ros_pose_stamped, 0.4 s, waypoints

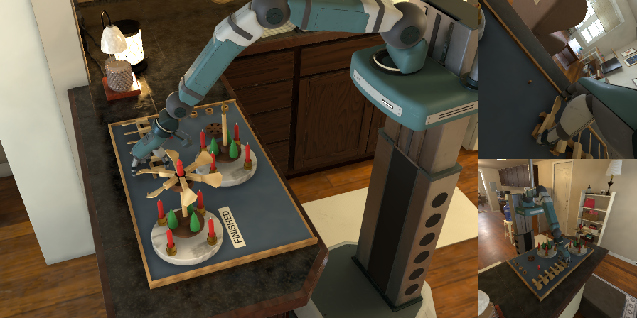R 705 -214 956, -7 -15 -99, 99 -11 -5, 54, tips 16 0 125, 15 94 126, 7 43 68. Base. Camera 955 994 2008, -31 -70 -65, -91 41 -1
pose: {position: {x: 0.7054, y: -0.2137, z: 0.9559}, orientation: {x: 0.739, y: 0.668, z: -0.077, w: 0.033}}
gripper: {position: 0.0542}
thumb: {thumb_x: 0.0155, thumb_y: -0.0003, thumb_z: 0.1249}
index: {index_x: 0.0149, index_y: 0.0944, index_z: 0.1258}
middle: {middle_x: 0.0066, middle_y: 0.0434, middle_z: 0.0684}
base: {forward: 0.0000, left: 0.0000, turn_left: 0.000}

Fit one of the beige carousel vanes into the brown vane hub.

pose: {position: {x: 0.7042, y: -0.2166, z: 0.9757}, orientation: {x: 0.736, y: 0.672, z: -0.078, w: 0.037}}
gripper: {position: 0.0396}
thumb: {thumb_x: 0.0159, thumb_y: 0.0150, thumb_z: 0.1258}
index: {index_x: 0.0154, index_y: 0.0797, index_z: 0.1269}
middle: {middle_x: 0.0066, middle_y: 0.0435, middle_z: 0.0640}
